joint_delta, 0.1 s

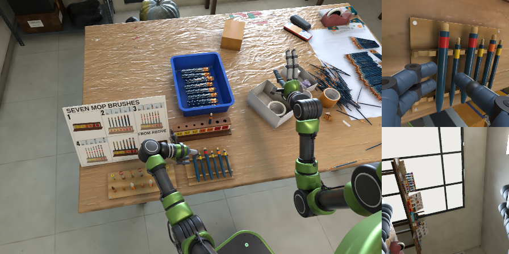R joints 25 5 131 0 -70 0, 598 -462 1160, 88 -41 26, -23 11 97, 126, tips 0 -75 146, 12 74 147, -12 74 147. L joints -7 29 65 69 -105 85, 578 -11 839, -14 -47 -87, -37 -79 48, 20, tips 0 19 146, 12 -18 147, -12 -18 147. Torso joints 583. Base. Camera 195 296 1912, 41 -32 -85, -57 -82 3

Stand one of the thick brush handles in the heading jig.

R500500500500501500500t500500500i500500500m500500500 L495516429495502478499t500500500i500500500m500500500 B500500500
